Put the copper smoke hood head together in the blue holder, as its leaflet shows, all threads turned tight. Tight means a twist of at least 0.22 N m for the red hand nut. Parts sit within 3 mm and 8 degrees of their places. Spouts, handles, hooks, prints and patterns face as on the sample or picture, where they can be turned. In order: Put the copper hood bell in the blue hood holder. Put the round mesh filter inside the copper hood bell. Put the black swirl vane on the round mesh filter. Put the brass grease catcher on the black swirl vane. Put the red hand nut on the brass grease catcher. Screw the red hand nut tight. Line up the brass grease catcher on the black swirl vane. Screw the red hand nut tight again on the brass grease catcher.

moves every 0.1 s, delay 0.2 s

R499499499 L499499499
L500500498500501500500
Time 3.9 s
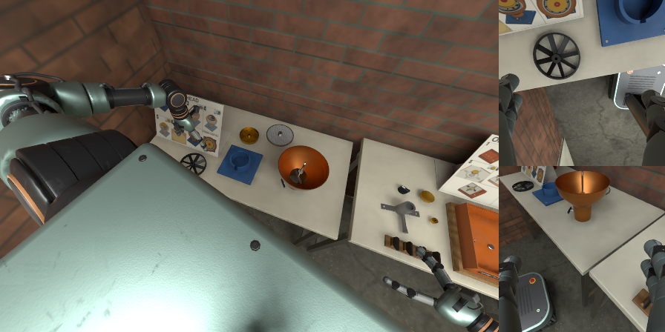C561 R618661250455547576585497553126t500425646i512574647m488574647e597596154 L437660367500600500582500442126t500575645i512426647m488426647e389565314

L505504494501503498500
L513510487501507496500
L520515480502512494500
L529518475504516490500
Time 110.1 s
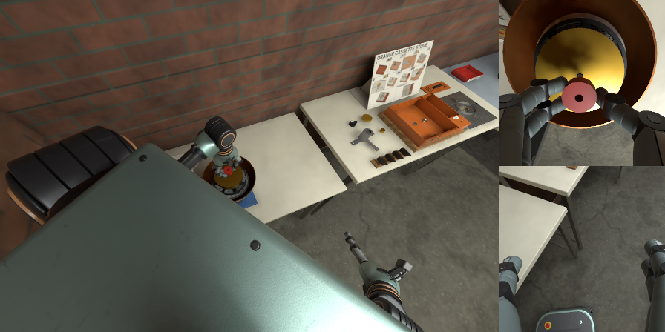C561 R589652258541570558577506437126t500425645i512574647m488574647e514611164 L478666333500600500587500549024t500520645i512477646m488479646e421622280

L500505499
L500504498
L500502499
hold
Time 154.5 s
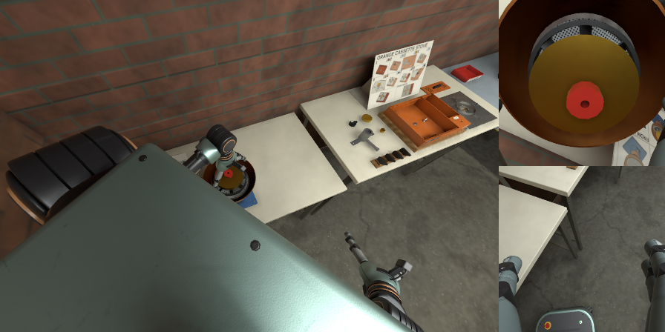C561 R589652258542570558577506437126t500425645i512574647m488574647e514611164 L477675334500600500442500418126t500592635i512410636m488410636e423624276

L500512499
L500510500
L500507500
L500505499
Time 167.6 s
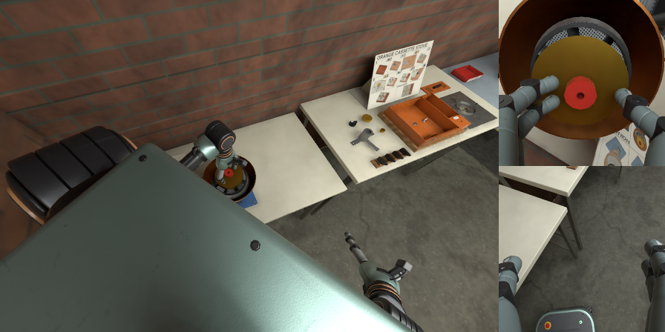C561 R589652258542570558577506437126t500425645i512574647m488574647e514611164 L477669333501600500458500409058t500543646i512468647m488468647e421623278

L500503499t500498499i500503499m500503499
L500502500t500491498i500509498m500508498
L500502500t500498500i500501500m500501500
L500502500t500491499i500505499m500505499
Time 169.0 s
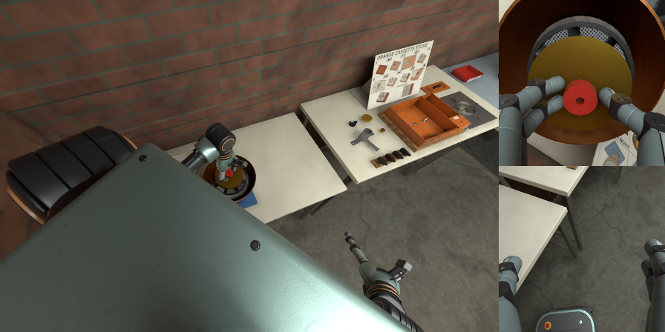C561 R589652258542570558577506437126t500425645i512574647m488574647e514611164 L477672333501600500460500408034t500526646i512475647m488475646e422623277

Lt500499500i500505500
Lt500498500i500501500m500502500
Lt500490497i500506498m500509498
Lt500482493i500512495m500515495
Lt500477489i500517493m500519493
Lt500478490
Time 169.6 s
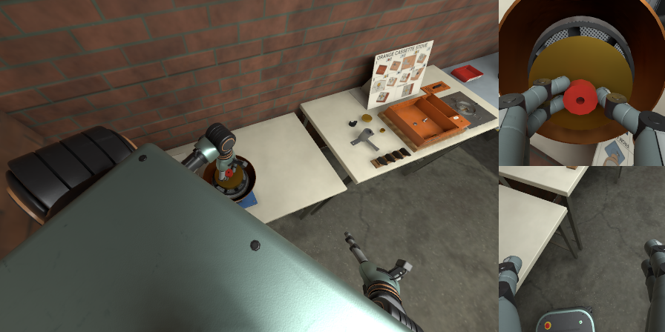C561 R589652258542570558577506437126t500425645i512574647m488574647e514611164 L477672333501600500460500408025t500521646i512480646m488477647e422623277

Lt500478490i500516494
Lm500519494
hold
L500499500500501500500
L500499500500505500500
L500499500500510500500
L500500500500518500500
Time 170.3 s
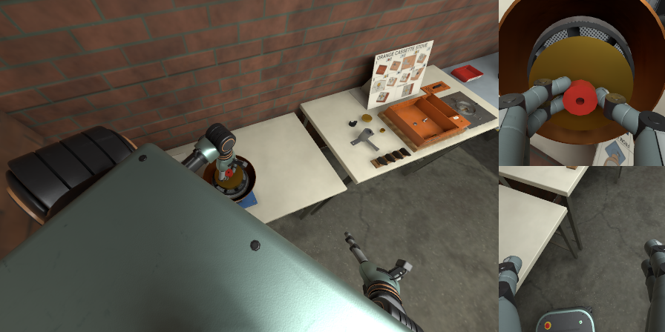C561 R589652258542570558577506437126t500425645i512574647m488574647e514611164 L477672333501600500459500409024t500521645i512481646m488478646e422623277

L500500500500527500500
L500499500500534500500
L500499501500537500500
L500500501500528500500
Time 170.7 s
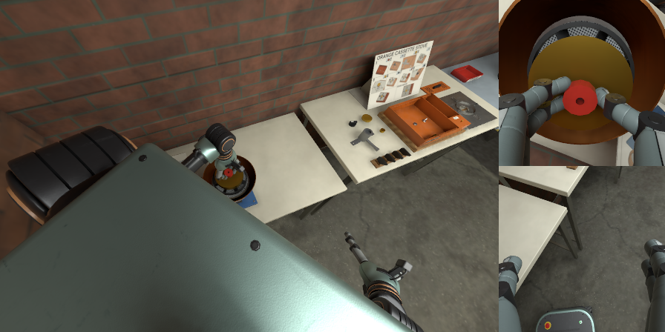C561 R589652259542570558577506437126t500425645i512574647m488574647e514611164 L477672334500600500432500427024t500521645i512481646m488478646e422623277

L501499500500518500500
L501499500500519500500
L501500501500525500500
L501500501500529500500
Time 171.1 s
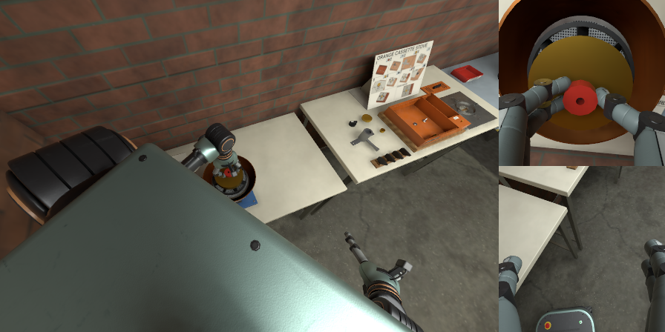C561 R589652258542570558577506437126t500425645i512574647m488574647e514611164 L477672334500600500409500458024t500521645i512481646m488478646e422623277

L501500501500530500500
L502500501500529500500
L502500501500530500500
L502500501500531500500
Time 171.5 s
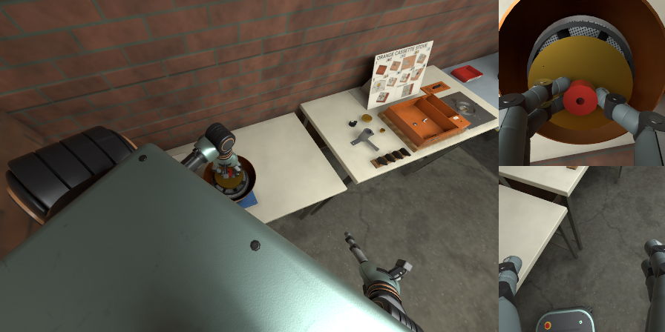C561 R589652259542570558577506437126t500425645i512574647m488574647e515611164 L477672334500600500400500499024t500521645i512481646m488478646e422623278

L502500501500529500500
L502500501500522500500
L502500501500514500500
L502500501500511499500
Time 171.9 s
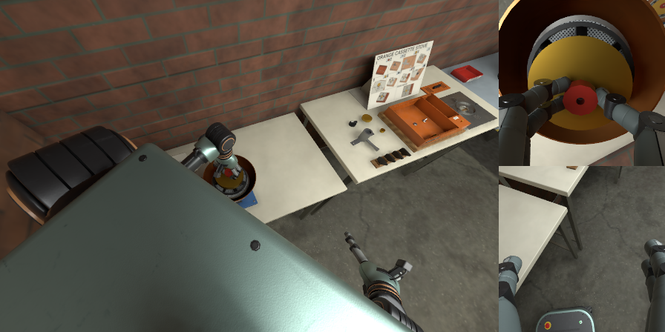C561 R589652259542570558577506437126t500425645i512574647m488574647e515611164 L477672334500600500408500540024t500521645i512481646m488478646e422623278

L502500500501510499500
L502500500501510500500
L502500500500511500500
L502500501500511500500
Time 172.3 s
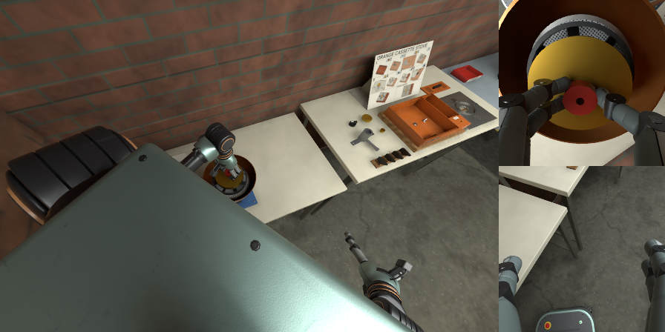C561 R589652259542570558577506437126t500425645i512574647m488574647e515611164 L477672334500600501416500554024t500521645i512481646m488478646e422623278

L502500501500510500500
L502500500500510500500
L501500500500499500500
hold
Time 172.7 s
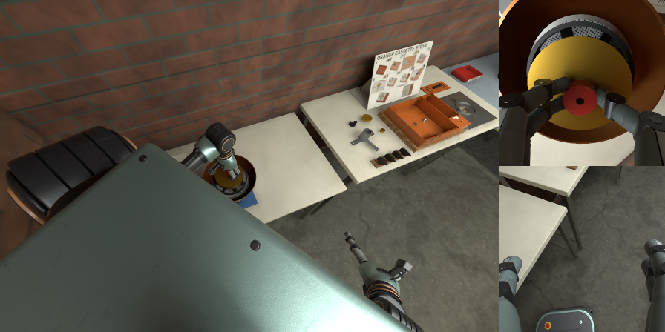C561 R589652259542570558577506437126t500425645i512574647m488574647e515611164 L477672334500600500425500566024t500521645i512481646m488478646e422623278

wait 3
Lt500482493i500513496m500515495
Lt500493498i500505499m500506499
Lt500501500i500499500m500499500
L501499500t500502500i500498500m500498500
L501495500t500502500i500497500m500497500
L501488500t500503500i500496500m500496500
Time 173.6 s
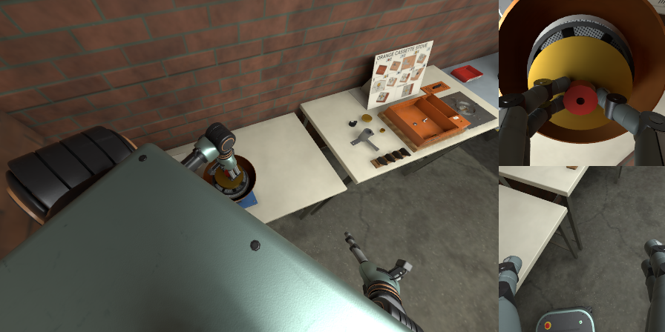C561 R589652259542570558577506437126t500425645i512574647m488574647e515611164 L477672334500600500423500564026t500522645i512480646m488477647e422623278

L501479500501499499500t500511500i500487500m500489500
L500473499503498499500t500521499i500480500m500482500
L499474498506496498500t500524500i500475500m500477500
L499476498509494496500t500525500i500474500m500474500
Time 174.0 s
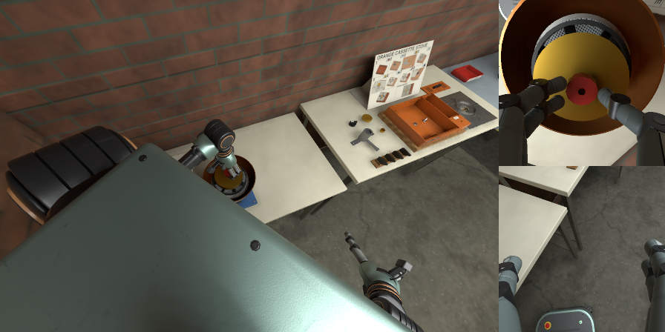C561 R589652258542570558577506437126t500425645i512574647m488574647e514611163 L477667334501600501423500564038t500528646i512474646m488472647e420622280

L499477498512492494500t500519500i500478500m500478499
L499476497513491493500t500513500i500485500m500486499
L500477497512492494500t500508499
L500481498510493495500t500505500
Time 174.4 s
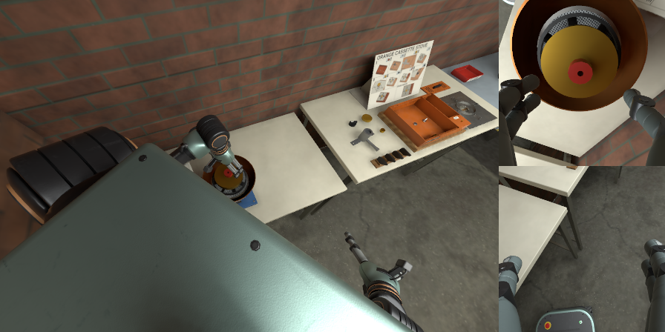C561 R589652258542570558577506437126t500425645i512574647m488574647e514611164 L477656334505599514418496557097t500558646i512444647m488443647e410616281

L501486499508495496500
L501491499505497497500t500499500
Lt500499500
hold
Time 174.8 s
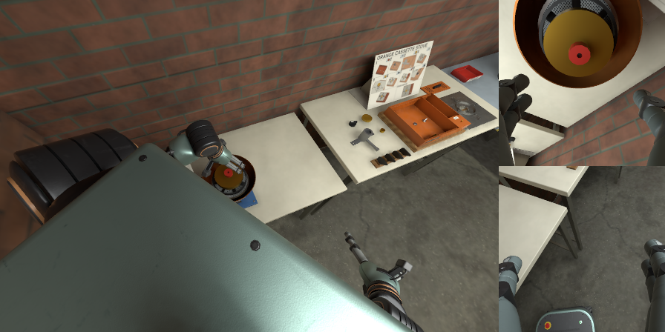C561 R589652258542570558577506437126t500425645i512574647m488574647e515611164 L477648334511595530412495547112t500566646i512436647m488437647e402610281

hold
hold
hold
hold
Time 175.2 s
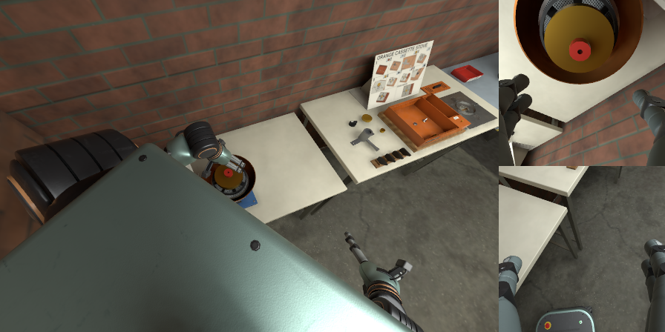C561 R589652258542570558577506437126t500425645i512574647m488574647e514611164 L477647334512594532411495546111t500565646i512436647m488437647e401609281

hold
hold
hold
hold
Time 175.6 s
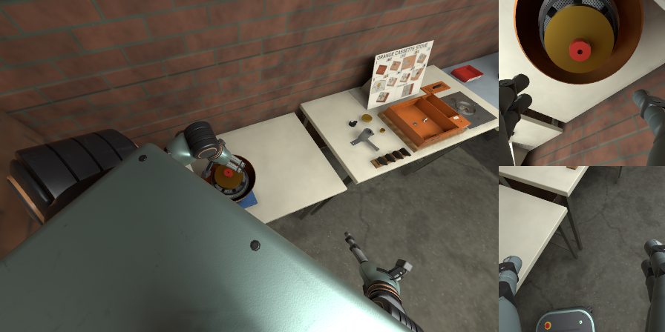C561 R589652258542570558577506437126t500425645i512574647m488574647e514611164 L477647334511594532411495546111t500565646i512436647m488437647e401609281

hold
hold
hold
hold
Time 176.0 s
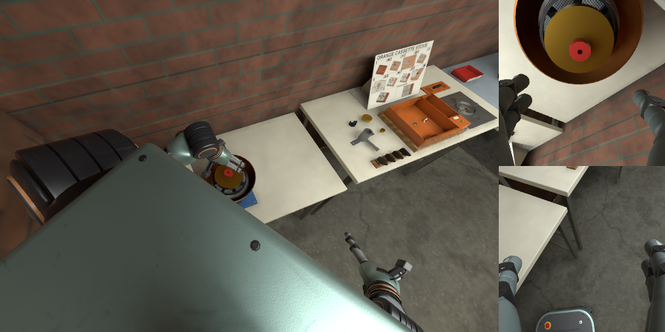C561 R589652258542570558577506437126t500425645i512574647m488574647e514611164 L477647334511594532411495546111t500565646i512436647m488437647e401609281

done
